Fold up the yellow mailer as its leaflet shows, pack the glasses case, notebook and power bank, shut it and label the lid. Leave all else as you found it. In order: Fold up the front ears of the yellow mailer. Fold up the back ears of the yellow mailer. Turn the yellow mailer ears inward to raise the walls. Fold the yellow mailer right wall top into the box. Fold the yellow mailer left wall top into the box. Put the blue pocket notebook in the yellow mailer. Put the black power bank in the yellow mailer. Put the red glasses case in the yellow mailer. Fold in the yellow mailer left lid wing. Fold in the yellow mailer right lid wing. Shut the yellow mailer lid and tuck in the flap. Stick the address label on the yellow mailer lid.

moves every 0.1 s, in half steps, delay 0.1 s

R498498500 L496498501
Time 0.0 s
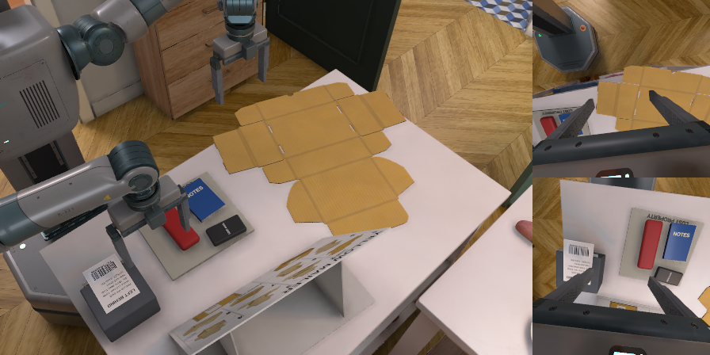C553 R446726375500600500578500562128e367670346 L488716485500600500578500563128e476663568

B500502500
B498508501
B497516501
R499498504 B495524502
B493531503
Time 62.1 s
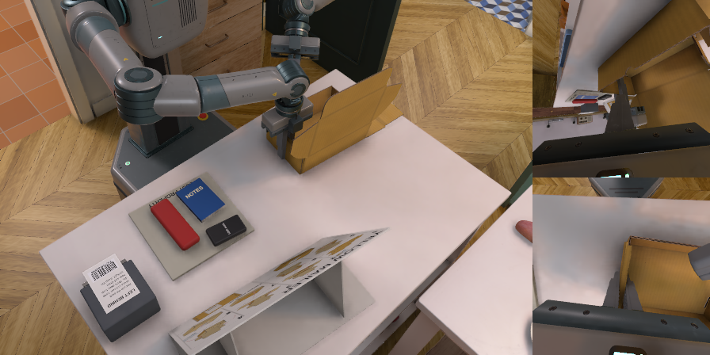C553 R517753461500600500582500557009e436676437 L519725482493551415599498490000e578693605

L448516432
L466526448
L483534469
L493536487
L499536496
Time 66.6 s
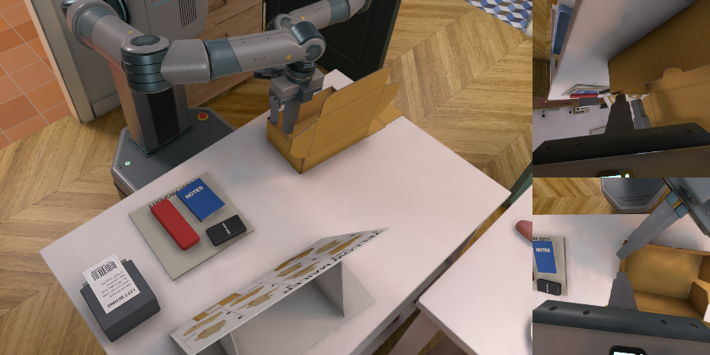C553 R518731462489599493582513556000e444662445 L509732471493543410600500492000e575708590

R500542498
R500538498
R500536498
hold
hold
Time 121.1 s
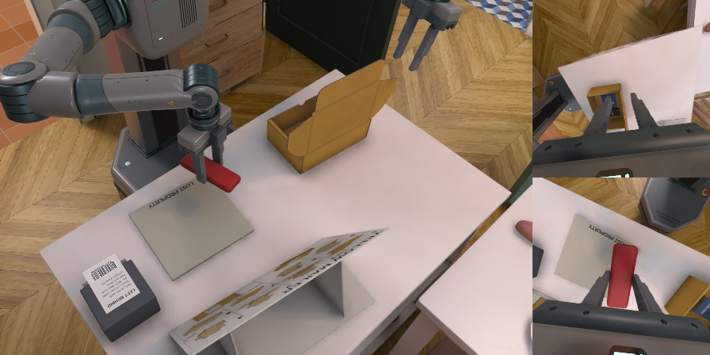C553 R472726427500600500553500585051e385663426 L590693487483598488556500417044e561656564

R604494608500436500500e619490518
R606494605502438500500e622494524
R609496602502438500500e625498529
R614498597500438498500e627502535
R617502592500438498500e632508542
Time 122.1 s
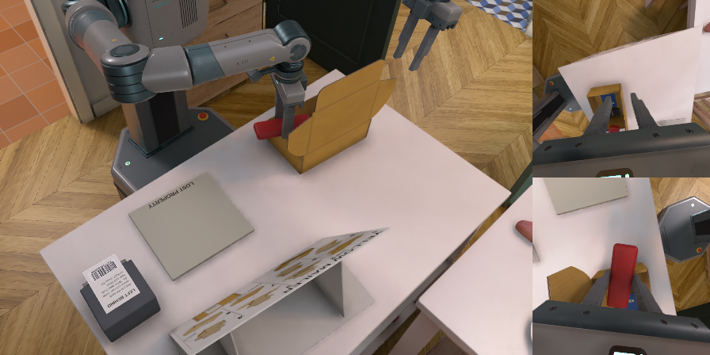C553 R517727463499600500470500595051e433661439 L590693487483598488556500417044e561657564

R623508581500450498500e624522587
R616508578500460498500e617522591
R585504557
R549500534500488498500
hold
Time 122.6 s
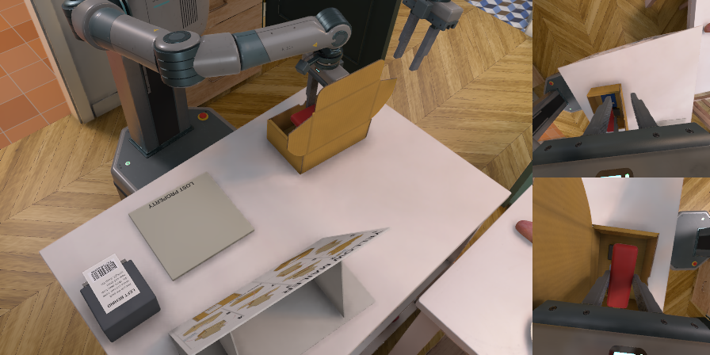C553 R539729477499600500444500583051e456665454 L590693487483598488556500417044e561656565

hold
hold
hold
hold
hold
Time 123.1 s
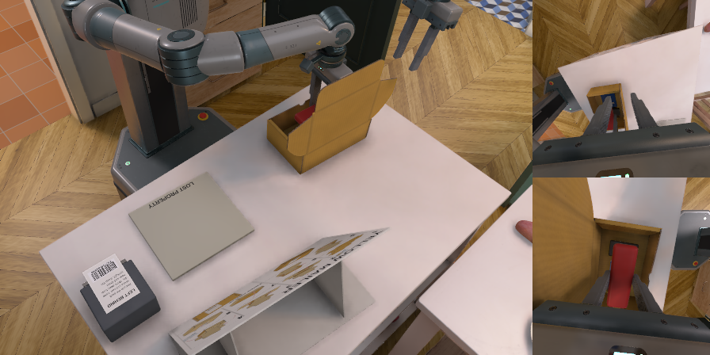C553 R541729478500600500443500582051e458665456 L590693487483598488556500417044e561656564

R495498497
R493498497
hold
hold
hold
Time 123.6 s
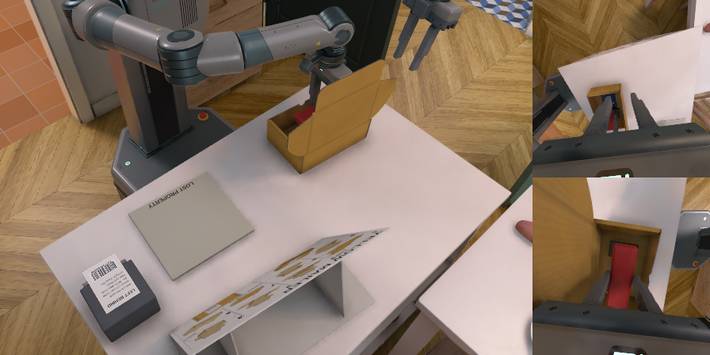C553 R541729478500600500443500582051e458665456 L590693487483598488556500417044e561656565

R496522501 L489536498
R496548501 L482572494500498500500
R498576498 L478598493
R498590498e506554490 L479596490
R498584498e506550492 L482572494
R496570501e505542495 L485544495500500500485
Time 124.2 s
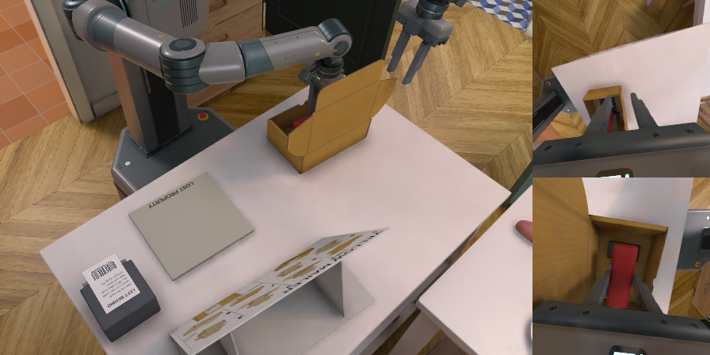C553 R541738478500600500443500582051e458671454 L588705486483598488557500418044e566664569

R496546501e503530497 L489520498
R496528501e504522499
Re504514501
R498506500
hold
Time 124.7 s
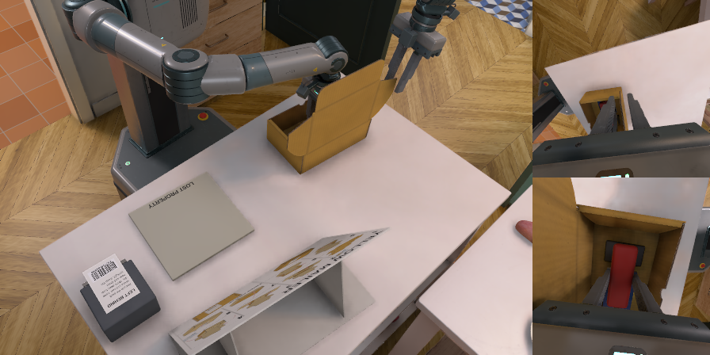C553 R540748478500600500443500582051e459676453 L586711485483598488557500418029e567667570

L498498500500500500470
hold
hold
hold
R498502500500500498511
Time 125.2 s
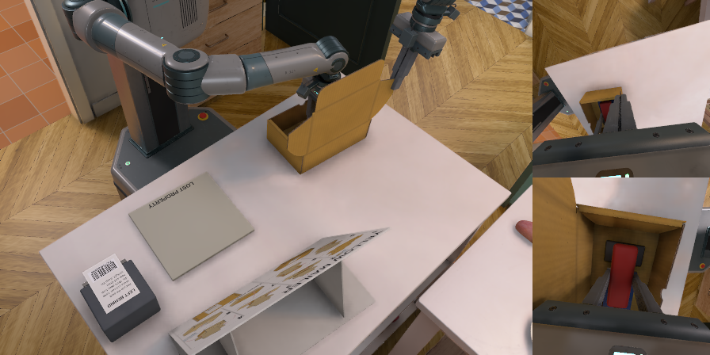C553 R540748478500600500443500582051e459676454 L586711485482598488557500418002e567668570

hold
hold
hold
hold
hold
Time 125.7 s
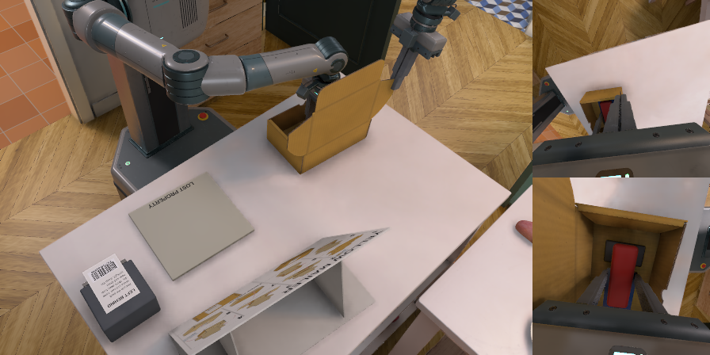C553 R541749478500600500443501582062e459676453 L587711485482598489557501418002e567668569

R496450501
R498404500e496450511
R500364500501500496500e492430512
R505348503502498491500e486424511
R511346504504498483500e479428505
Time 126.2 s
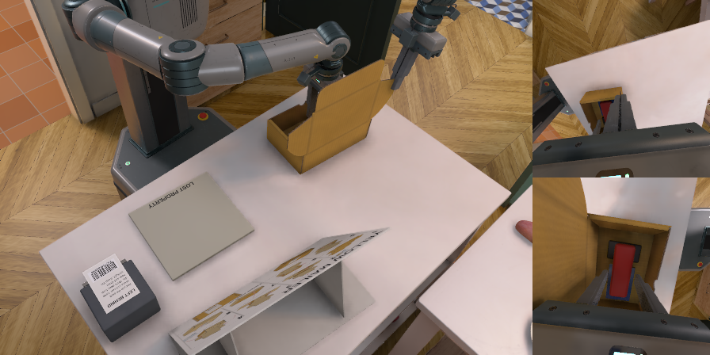C553 R541735478501600500443501582062e458670454 L587711485482598489557501418002e567667569

R521346503504496474500e471432500
R528348504505496468500e471438498
R534348505505496466500e469442501
R534348507506496464500e474446502
R536348506506496464500e477448505
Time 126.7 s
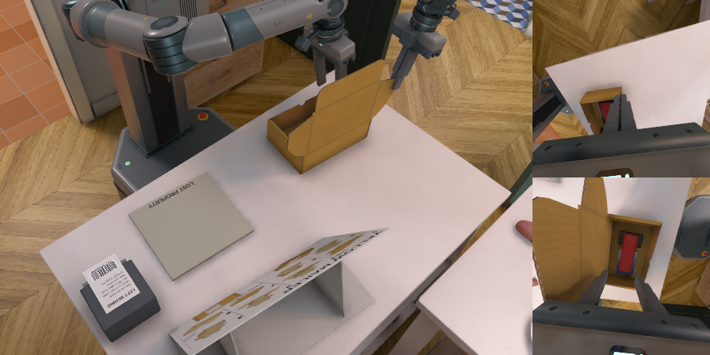C553 R546706478519598503442509581062e453656454 L587711485482598488557500418002e567668570

R536348506506498464500e479452507
R539352501506498464500e486456511
R553374482506498470500e508470525
R567412462503498477500e528488535
R563486459e533518521
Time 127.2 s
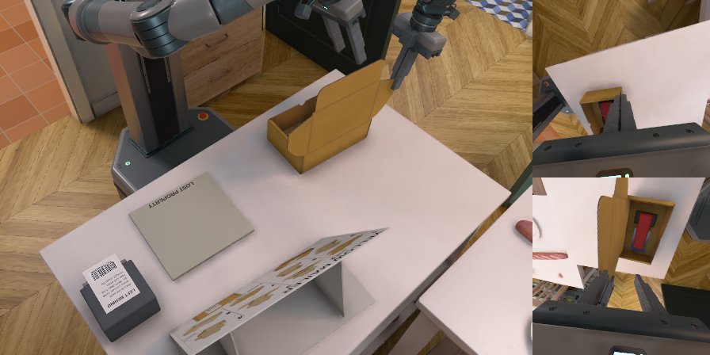C553 R555679478540591507444518581062e448646456 L587711485483598488557500418002e567668570

R543550472e521542495
R511572495
R486556522
R470530540
R462518550
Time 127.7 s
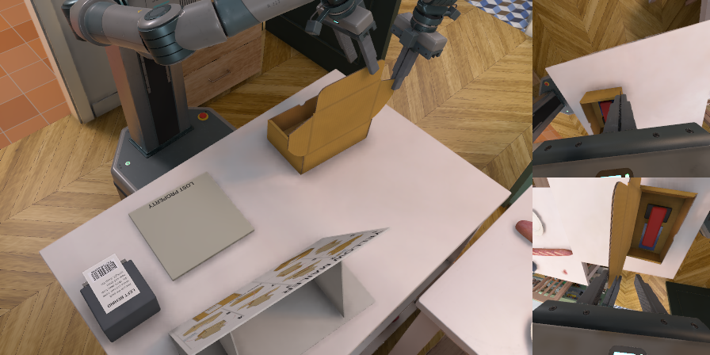C553 R561685475544590507444521581063e451650456 L587711485482598489557501418002e567667569

R460522552
R462532550
R467546544e485516481
R471560537
R481568523
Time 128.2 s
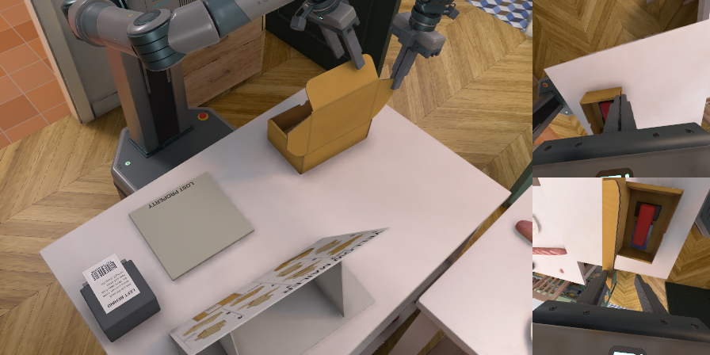C553 R554690484545589506445523580063e447651452 L586711485483598487556499417002e567668571

R489570513
R498564500
R503554493502500502500
R506544488
R506534488
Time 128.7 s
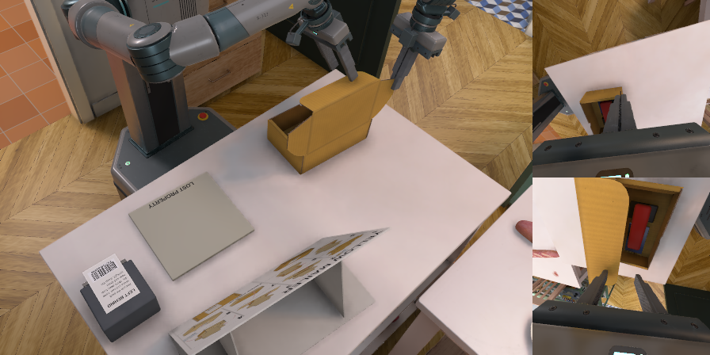C553 R553701486545589507445522580063e446656449 L587711485483598488557500418002e567668570

R504524491
R503514493
hold
hold
hold
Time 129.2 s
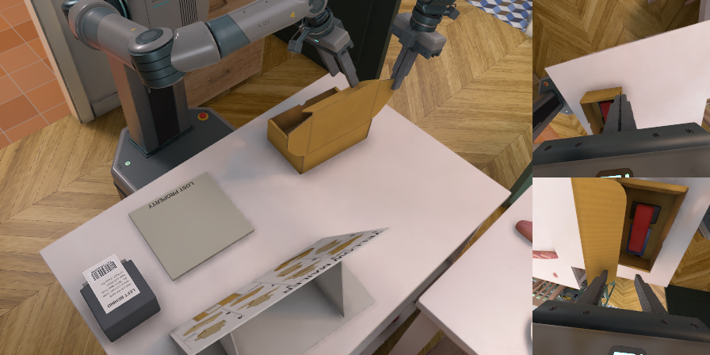C553 R554704484545589507445522580062e446659448 L587711485483598488557500418002e567668570

R491492506
R486476509
R479452509e493472506
R475434497502500502482e489464507
R466422469501500504500
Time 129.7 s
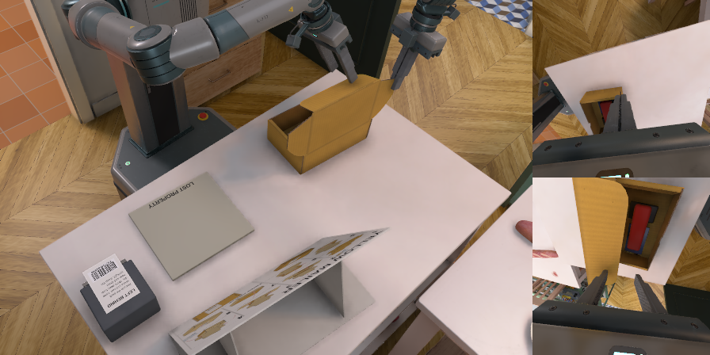C553 R552699485545589507444521580051e445655448 L587711485483598488557500418002e567667570

R456420440501500506500
R444434416502500510500
R432450400504502516500
R423468394504502520500e458492477
R419480393503502522500
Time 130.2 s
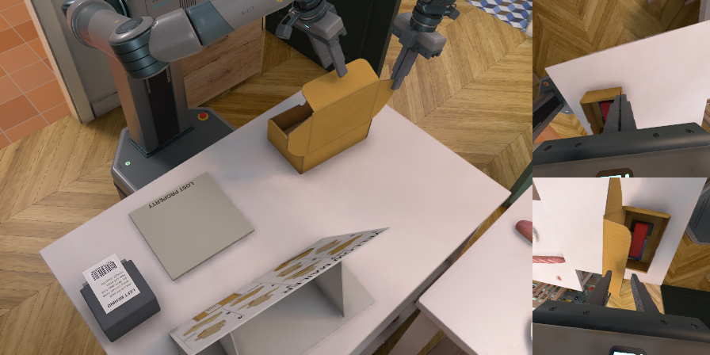C553 R543688473539592508444517581045e439651446 L587711485483598488557500418002e567668570

R416484392503502522500
R414488392503502522500
R414496392503502522500
R415508394503502522500e469508480
R416528400502502520500e468516476
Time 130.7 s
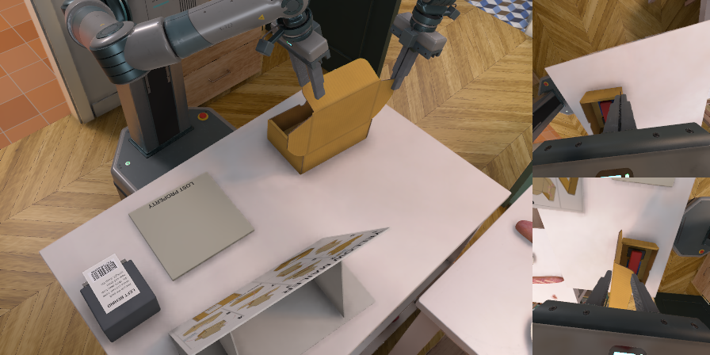C553 R526686449525596511443506582045e430651441 L587711485483598488557500418002e567668570

R422550409504502518500e463528471
R442578433
R466600456
R488608482
R502600500
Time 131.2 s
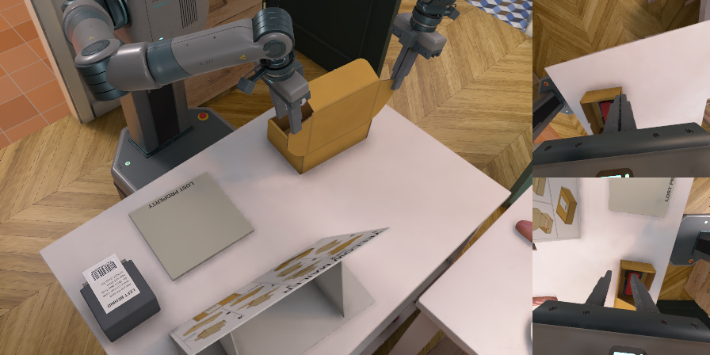C553 R516698437518598512443500582045e423657435 L587711485483598488557500418002e567668570

R506574507
R504546507
R501522506
hold
hold
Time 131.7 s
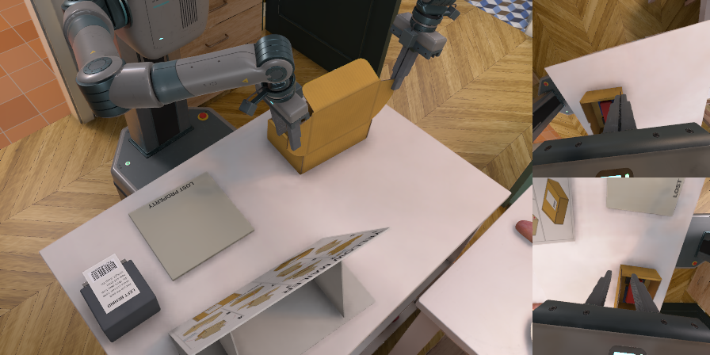C553 R517711437517598512443500582045e422665432 L587711485483598488557500418002e567668570

R498500500498500500485
R498498500
hold
hold
R498498502500500500470
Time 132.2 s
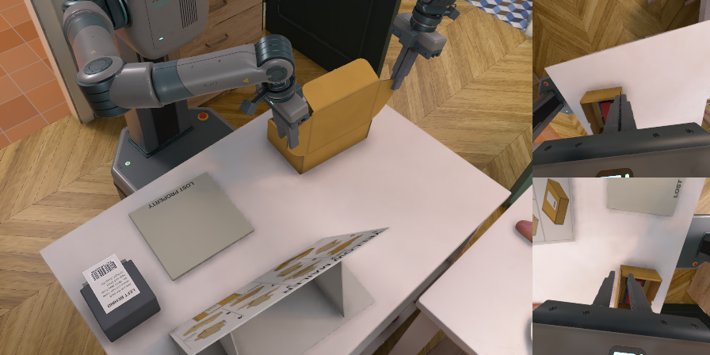C553 R517711437517598511443500582030e422665432 L587711485483598488557500418002e567668570

hold
hold
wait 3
R492498512500522498500e489492498 L488498511500478500500e508496525
R487498523500544498500e476486495 L480498521500454498500
R483500535497564497500e466480493 L469498527498436498500
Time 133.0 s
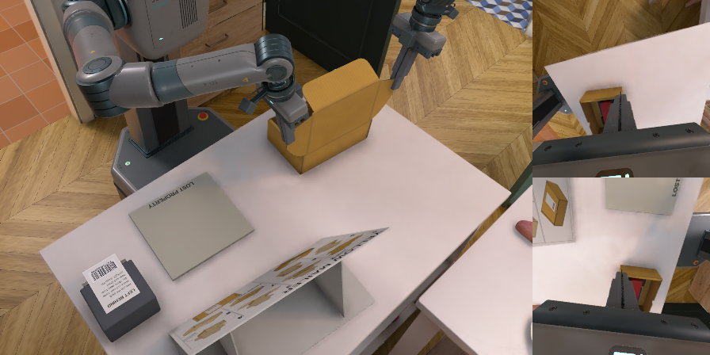C553 R517711438517598511447500585002e422665432 L586711486483598487561500421002e567667571

R483500541497572497500e470478496 L464498531496428499500
R485500544497574495500 L461500527494426499500
R488502546496574493500 L457502526493426497500
R491504549496576491500 L454502523491426498500
R493504551493576489500 L451504521489426498500
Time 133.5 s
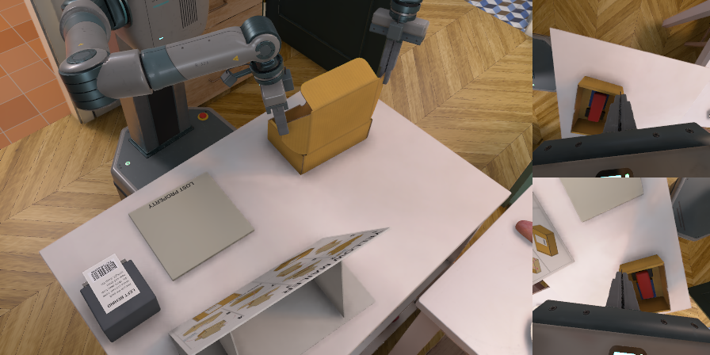C553 R514711447524597496497504600002e415659432 L579712492495597477593496463002e573666590

R497506552493576487500e514466517 L451506517485426497500
R501508551493574485500e521464522 L450508515483426498500
R503512551492574481500 L448510514479426499500
R507514548489574480500 L448512508477426499500
R515516540488574476500 L454514498473428500500e499492515
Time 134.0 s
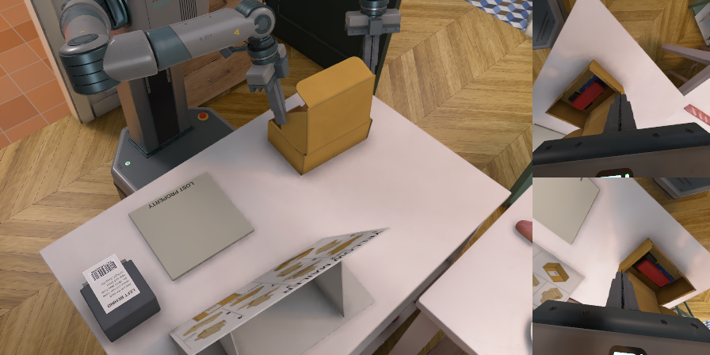C553 R514713455527594480542507590002e417653435 L571714494510594468599492508002e574666598

R525518529490574474500 L462516484471428500500e500496498
R533518519489572470500 L468518474467428501500e498500482
R537522510488568466500 L472520467465432500500e501510475
R529526502482550465500 L483526471462450494500e503520485
R520530496475530469500 L493530477462472488500
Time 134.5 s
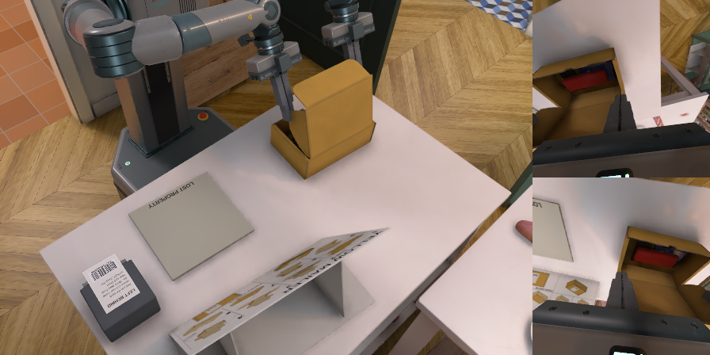C553 R520717460529587459580501560002e428649441 L565717491528586458584498554002e574665599

R512532491469512472500 L502532483463488482500
R510534488466504475500 L505534487465496479500
R509536486464502475500 L509536484464500477500
R510536481464502475500 L509538484464500475500
R512538481464502475500e546534512 L510538481464500475500
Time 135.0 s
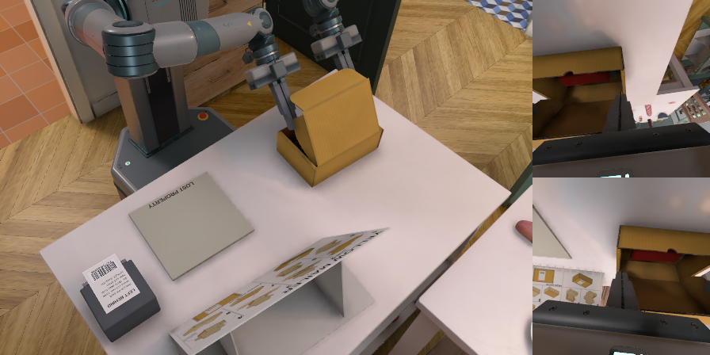C553 R523724458540569440584497554002e434651444 L566724487542569441580502560002e576673601

R510536481466502475500e546536514 L510538479466500477500
R507526486473502481500 L507528484474500483500
hold
hold
hold
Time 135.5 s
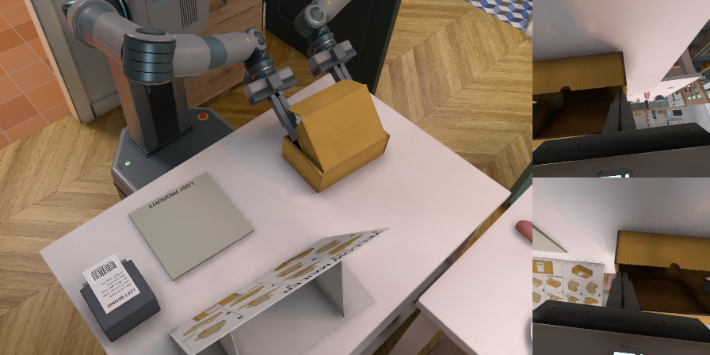C553 R525730455548552429584496554002e442657446 L568730484550551430580504560002e578686603

hold
hold
L496498501500500500512
hold
hold
hold
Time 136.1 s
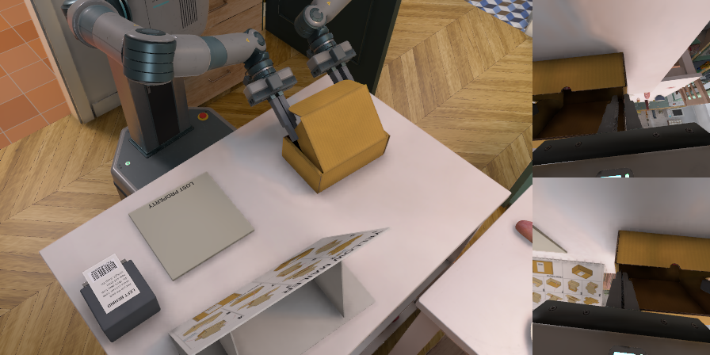C553 R525730455548552429584496554002e442657446 L567730484550551430580504560014e578686603

L497494503
L486484518
L473472535e500484516
L462464548e499474521
L463460553502500500500
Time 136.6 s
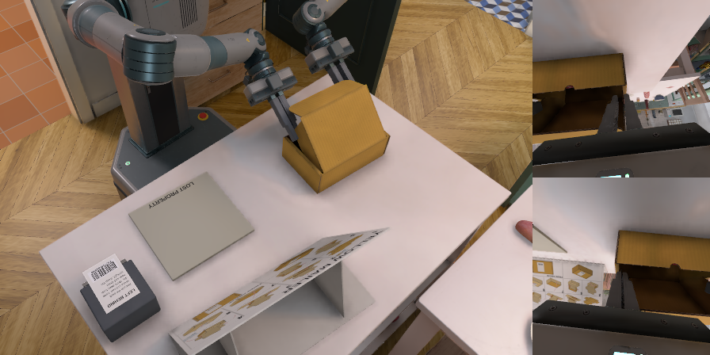C553 R525730455548552429584496554002e442657446 L565728487550551430580504560014e578685604

L490460556510510498500
L521460555520524498500
L542456550532540495500
L549448542541552493500
L540434524545560490500
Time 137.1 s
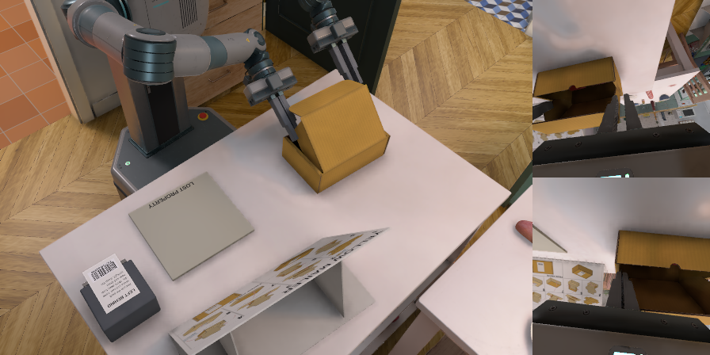C553 R525730455548552429584496554002e442657446 L567721498542558431587496549014e577678617

L530422504547564489500
L511416483549568491500
L493418467551570491540
L469432454553572490540
L447452446553572490540e482430367
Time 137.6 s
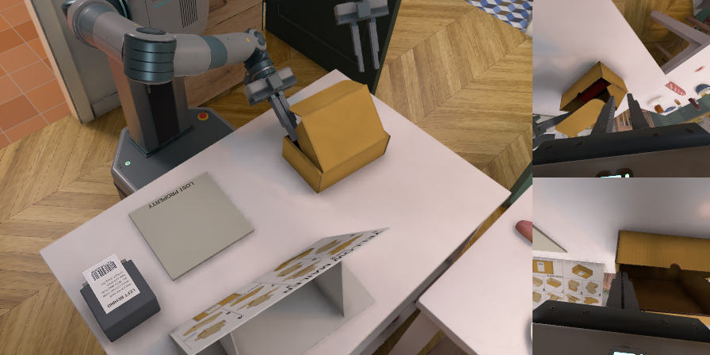C553 R525730455548552429584496554002e442657446 L572707497518578440598480504043e574664622

L431474442553572488500e476438348
L425486441553572488500e467446337
L423494439555572488500
L423496439555572488500
L421504440555572488500
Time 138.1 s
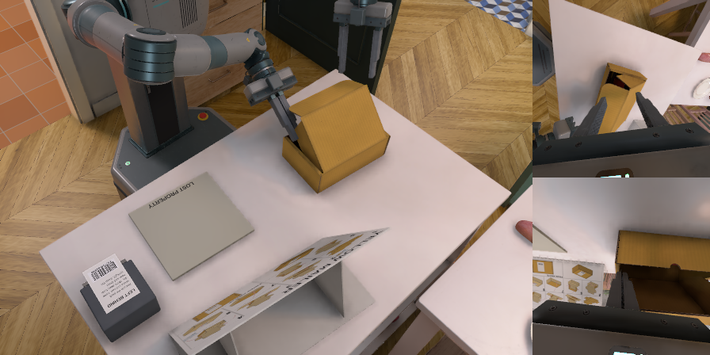C553 R525730455548552429584496554002e442657446 L560702486502595467586481452068e569652595

L424512443553570488500
L427526447543556490500
L432540454529538493500e445508383
L447548467
R498496500500500498512 L469546482
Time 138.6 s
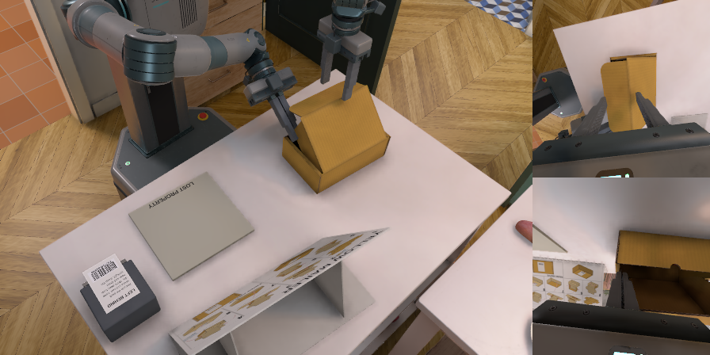C553 R524730455547552429584496554002e442657446 L546707475501600497559497420068e557649563

L486532493
R498498502 L494520499
R491490514
R480478529500498500500
R469466544 L498502500
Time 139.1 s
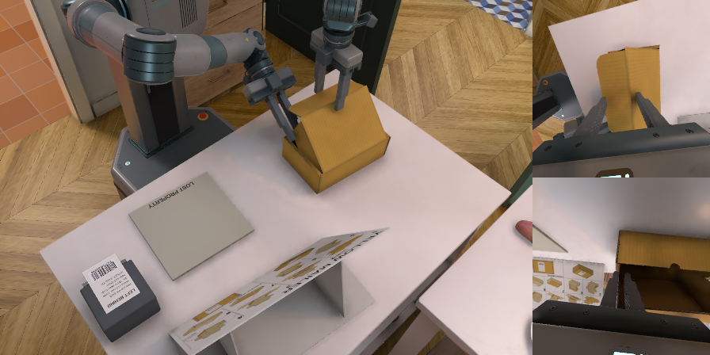C553 R524729456548552429584496554014e442656446 L543712473502600498558497418068e555651559

R460460552500498500486
R445474529508496506500e467472491
R427492494518490516500e415476460
R449506454524488525500
R496514429529484528500
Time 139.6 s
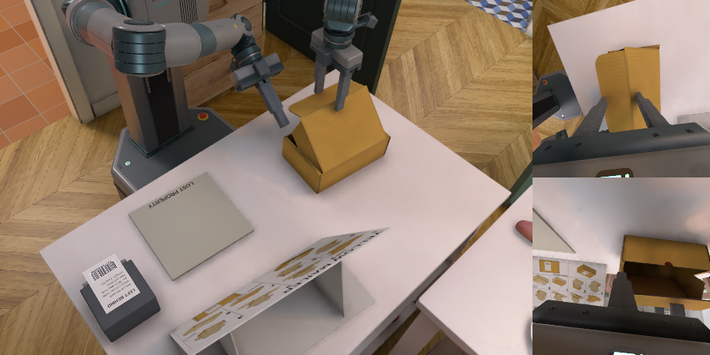C553 R515725461548557433583497556000e438651445 L543712473502600497558497418068e555651559

R549512415528484526500
R578512409528486524500e463522471
R572518428522488518500
R552530459
R530540487
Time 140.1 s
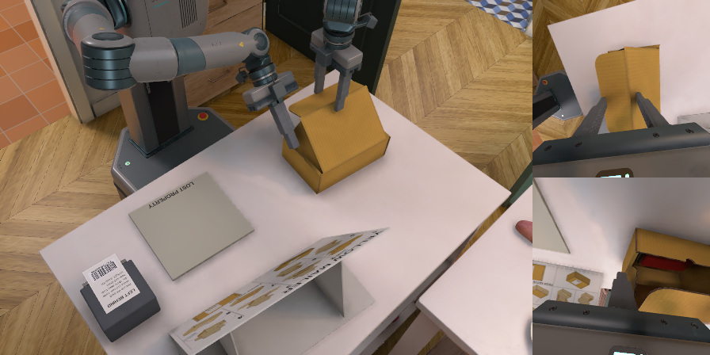C553 R523728445542575449577500563000e425653437 L543712473502600498558497418068e555651559

R515542501500498502500
R507530503
hold
hold
hold
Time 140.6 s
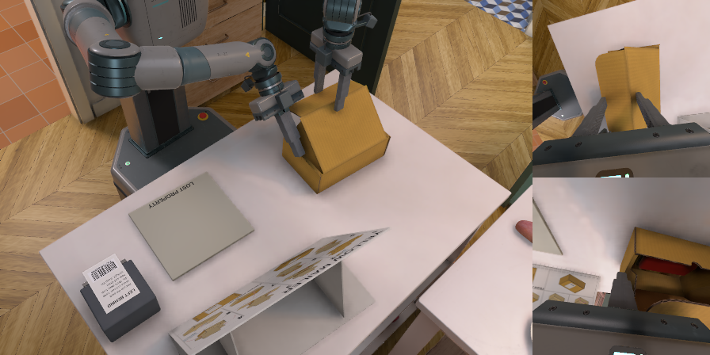C553 R526733444542576450577500564000e427657437 L543712473502600497558497418068e556651559

L502516500483500487500
L503532497466500475500
L505544495458502470500e535502564
L506546492462502476500
L508544488474502483500
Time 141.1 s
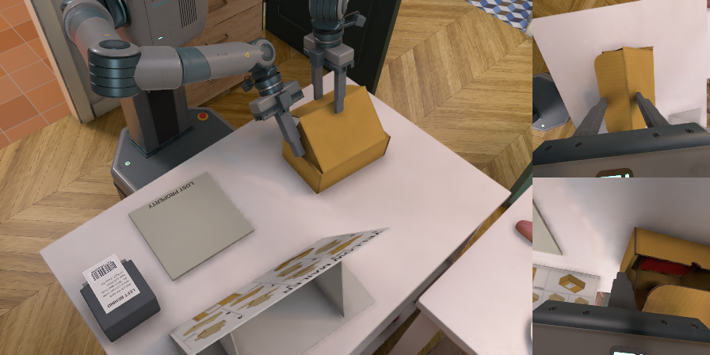C553 R526733444542576450577500564000e427658437 L544717472514597482556477420068e559651565

L511544483483500489500
R498512502 L512540481
L512538481
L511534483498500500500
L508528488498500498500
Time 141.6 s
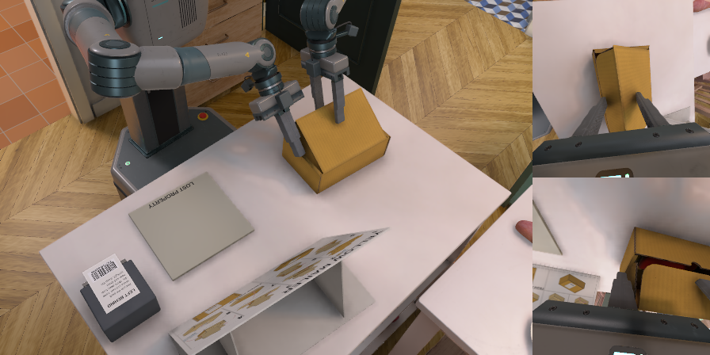C553 R526733444542576450577500564000e427658437 L546724470520594473554466423068e562654568

L503524497502500502500
L498520502508500506500
L495520507517500513500
L492518510527500519500
L492516510532500522500e482516455
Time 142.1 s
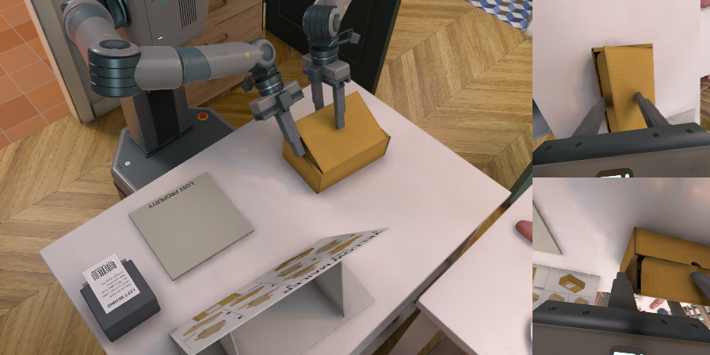C553 R526733444542576450577500564000e427658437 L546728469517596476555471422069e562657566

R498508502 L492516510534500525500e478518450
R498490502 L492516512534500525500
R492468502e491478504 L490516512534500525500
R463446492499496504500e458462497 L492516510534500525500
R426430480494490508500e421452487 L494514510532500524500
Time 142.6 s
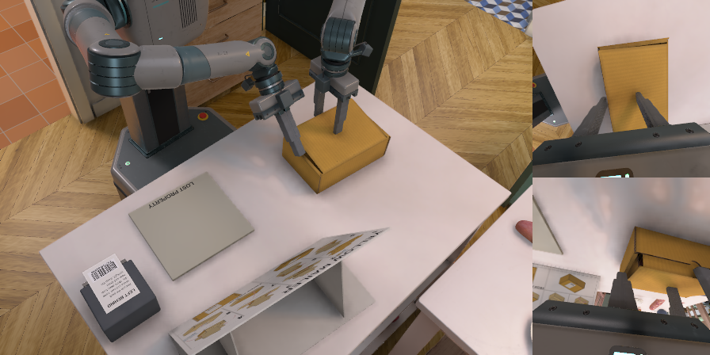C553 R526731444541576451576500564000e427657437 L545731471502600498557497418068e558660558

R393440461487482513500e390458476 L494514508527500521500
R375460444480474519500e375470471 L495514505522500516500
R370482433475468524500e368484470 L495512503515500511500
R371494429473466527500e367496473 L497506503
R370502425474464528500e361506476 L495486503
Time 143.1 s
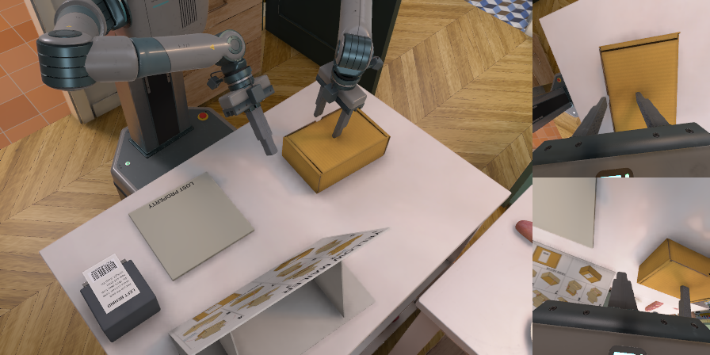C553 R503722434541575448563518575000e402649432 L545733471491599513557516419068e554665548

R370504425474464528500e359512483 L498464500502500502500
R370504423474464528500e354518488 L507434484493500495500
R370504425473464527500e351524495 L517412459483500487460
R371504427471464527500 L535420427473500481460
R373504426471466527534 L547440399470500478460
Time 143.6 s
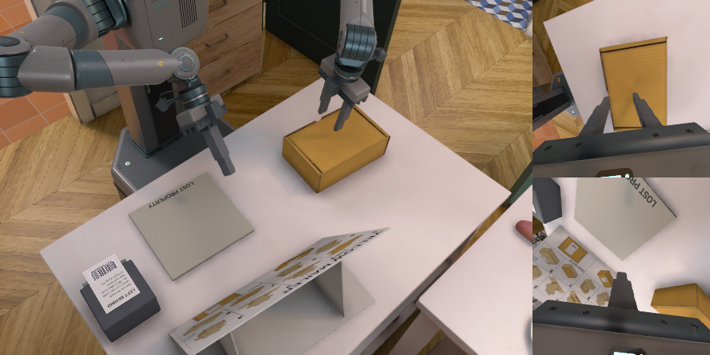C553 R480723420541573445541539582000e378651430 L546724468494599509557511419038e552661547

R372506424471466527500e344574507 L557462381468500478472
R374508424474464528500e343588515 L559472378470500478500
R372506422474464528500e342598525 L545480410478500482500
R372504424471464527500e348606536 L527488449
R373502426471464527500
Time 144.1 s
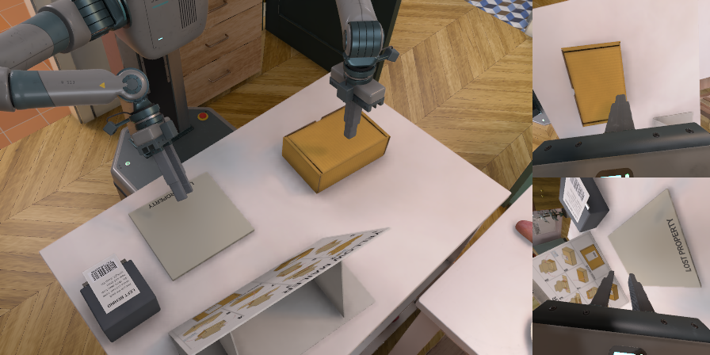C553 R455725405542570442512559580034e347664432 L556717447507599491557489419000e543659538

R373502426471464527500
R372504424471464527500
R372504424471464527500
R372506424471464527500
R373504426471466527500
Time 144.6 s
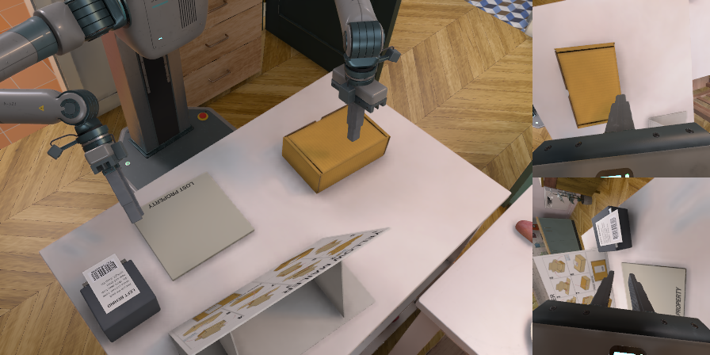C553 R431726390544567440482572567034e320684444 L557717445508599489557486419000e542660537

R373504426474470522500
R377504429481478517500e439574565
R409502449488486511500
R448500471
hold
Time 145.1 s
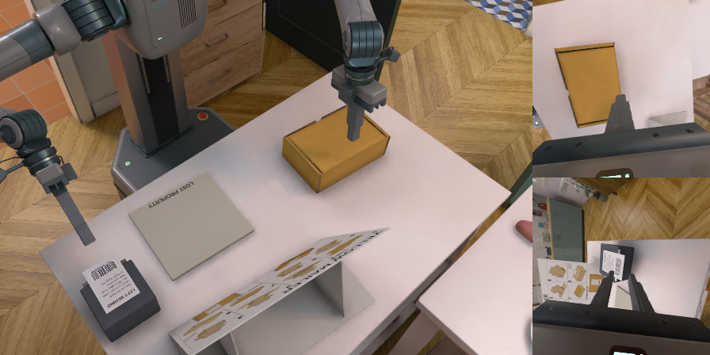C553 R408727376546564439463576553034e304699457 L557717445508599489557486419000e542660537

hold
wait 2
R498496502
hold
L501498504
hold
